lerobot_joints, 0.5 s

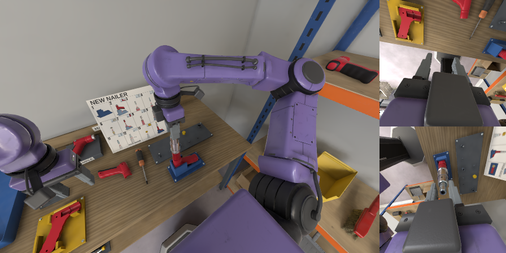R joints 136 50 74 118 -17 -116 19, 385 -160 298, 0 0 -100, 100 -9 0, 30. L joints 142 43 59 119 -25 -98 90, 399 142 252, 2 1 -100, -5 -100 -1, 53. Torso joints 704. Base. Head -34 46. Camera 116 -45 621, 57 -39 -72, -57 -82 0
{"right_j1.pos": 136.0, "right_j2.pos": 50.0, "right_j3.pos": 73.6, "right_j4.pos": 117.6, "right_j5.pos": -17.0, "right_j6.pos": -116.1, "right_j7.pos": 18.6, "right_grip.pos": 31, "left_j1.pos": 142.3, "left_j2.pos": 43.0, "left_j3.pos": 59.5, "left_j4.pos": 118.9, "left_j5.pos": -25.2, "left_j6.pos": -98.2, "left_j7.pos": 90.2, "left_grip.pos": 56, "t1.pos": 703.7, "forward.pos": 0.0, "left.pos": 0.0, "turn_left.pos": 0.0, "pan.pos": -34.4, "tilt.pos": 46.0}

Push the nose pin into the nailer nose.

{"right_j1.pos": 138.9, "right_j2.pos": 49.5, "right_j3.pos": 74.0, "right_j4.pos": 112.8, "right_j5.pos": -10.9, "right_j6.pos": -122.3, "right_j7.pos": 19.0, "right_grip.pos": 31, "left_j1.pos": 137.4, "left_j2.pos": 25.7, "left_j3.pos": 56.4, "left_j4.pos": 109.6, "left_j5.pos": -27.8, "left_j6.pos": -84.9, "left_j7.pos": 109.7, "left_grip.pos": 38, "t1.pos": 703.4, "forward.pos": 0.0, "left.pos": 0.0, "turn_left.pos": 0.0, "pan.pos": -34.3, "tilt.pos": 45.9}
